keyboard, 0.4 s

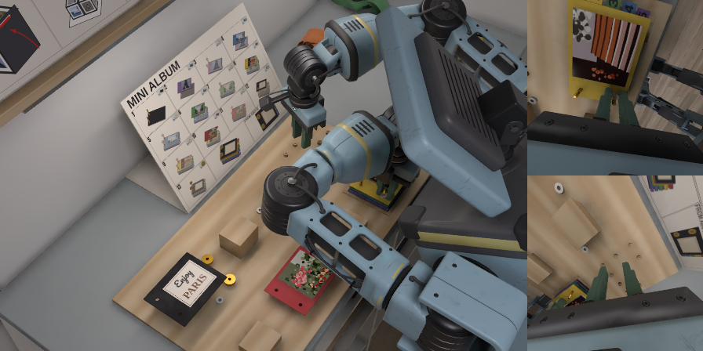R 86 1121 1064, 1 100 1, -51 -1 86, 27. L 272 1177 952, -2 100 0, 82 1 -58, 14. Base. Camera 1224, 0 76 65, 100 0 0

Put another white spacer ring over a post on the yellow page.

R> a2 s4 L> f1 e1 z13
